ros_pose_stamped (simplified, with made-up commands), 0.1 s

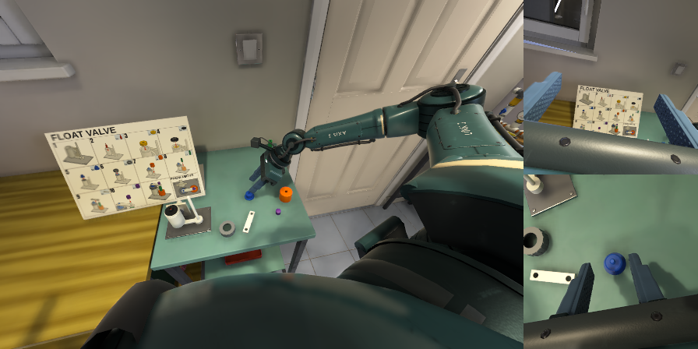R 471 -225 70, 28 52 -81, 88 -48 -1, 42. L 285 355 565, 92 -39 -7, -39 -92 -1, 110. Base. Head -30 45. Camera 99 -41 535, 61 -35 -71, -50 -86 0
right_pose: {position: {x: 0.4712, y: -0.2248, z: 0.0705}, orientation: {x: -0.819, y: -0.484, z: -0.264, w: 0.161}}
right_gripper: {position: 0.0421}
left_pose: {position: {x: 0.2855, y: 0.3546, z: 0.5645}, orientation: {x: 0.716, y: -0.147, z: 0.669, w: 0.133}}
left_gripper: {position: 0.1100}
base: {forward: 0.0000, left: 0.0000, turn_left: 0.000}
head: {pan: -0.528, tilt: 0.793}

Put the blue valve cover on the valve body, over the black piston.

right_pose: {position: {x: 0.4723, y: -0.2208, z: 0.0635}, orientation: {x: -0.819, y: -0.484, z: -0.264, w: 0.161}}
left_pose: {position: {x: 0.2855, y: 0.3545, z: 0.5648}, orientation: {x: 0.716, y: -0.147, z: 0.669, w: 0.133}}
base: {forward: -0.0002, left: -0.0001, turn_left: 0.000}
head: {pan: -0.526, tilt: 0.791}
